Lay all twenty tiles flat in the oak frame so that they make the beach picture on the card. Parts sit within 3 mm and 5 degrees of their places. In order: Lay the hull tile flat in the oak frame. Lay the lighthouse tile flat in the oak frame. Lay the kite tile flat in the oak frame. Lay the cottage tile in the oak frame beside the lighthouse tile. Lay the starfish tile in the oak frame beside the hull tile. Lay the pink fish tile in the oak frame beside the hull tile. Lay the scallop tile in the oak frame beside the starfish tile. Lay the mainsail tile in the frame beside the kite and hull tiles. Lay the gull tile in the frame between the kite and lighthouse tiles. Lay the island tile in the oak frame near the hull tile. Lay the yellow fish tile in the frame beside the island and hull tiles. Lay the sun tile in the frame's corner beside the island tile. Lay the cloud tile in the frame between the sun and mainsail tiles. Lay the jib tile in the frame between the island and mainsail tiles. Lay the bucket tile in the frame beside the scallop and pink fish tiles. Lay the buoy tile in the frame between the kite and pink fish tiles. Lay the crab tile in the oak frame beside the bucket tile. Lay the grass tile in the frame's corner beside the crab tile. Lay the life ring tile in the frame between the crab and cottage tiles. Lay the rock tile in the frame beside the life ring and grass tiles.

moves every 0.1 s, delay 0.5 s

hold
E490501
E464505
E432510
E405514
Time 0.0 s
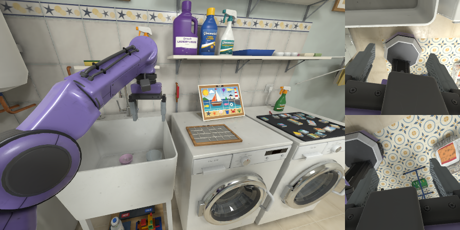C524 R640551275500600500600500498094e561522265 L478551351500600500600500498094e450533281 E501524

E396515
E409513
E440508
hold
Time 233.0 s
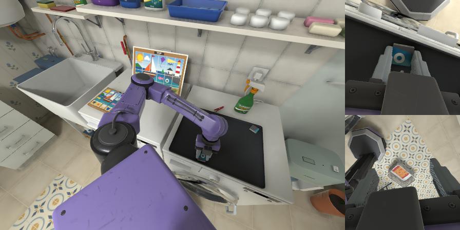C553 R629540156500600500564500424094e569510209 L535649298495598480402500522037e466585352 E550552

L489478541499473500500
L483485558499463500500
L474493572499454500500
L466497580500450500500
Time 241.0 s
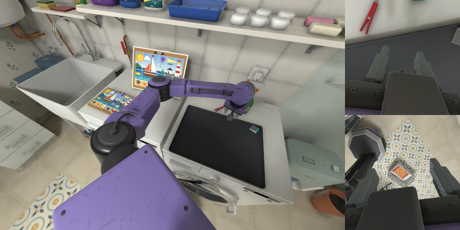C553 R629540156500600500564500424094e569510209 L584635353522595524573500431048e485585349 E550552

L522505493
L511502498501501499500
L504501501
hold
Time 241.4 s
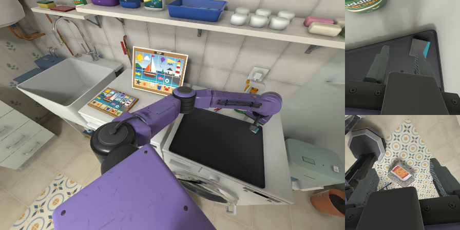C553 R629540156500600500564500424094e569510209 L609641343525594524569500428048e509587335 E550552

hold
hold
hold
L500503501
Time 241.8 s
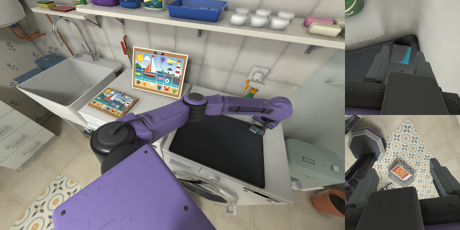C553 R629540156500600500564500424094e569510210 L617642340526594524568500427048e519587325 E550552

L500506501
L500510501
L499512500
L499513500
L499511500
L500509500
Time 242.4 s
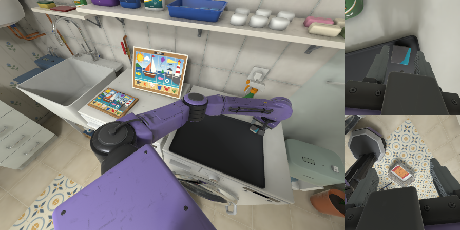C553 R629540156500600500564500424094e569510209 L617643340526593524568500427048e519587325 E550552

L500506500
L500504500
hold
L500501500
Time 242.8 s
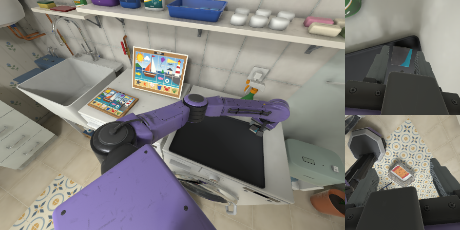C553 R629540156500600500564500424094e569510209 L617646341526593524568500426048e519588325 E550552

hold
L500500500500500500460
L500500500500500500460
L500500500500500500463
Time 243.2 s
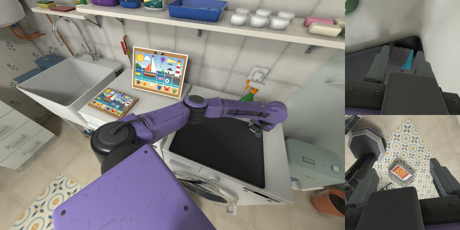C553 R629540156500600500564500424094e569510209 L617649341526593524568500427048e519589324 E550552

hold
hold
hold
L500492500
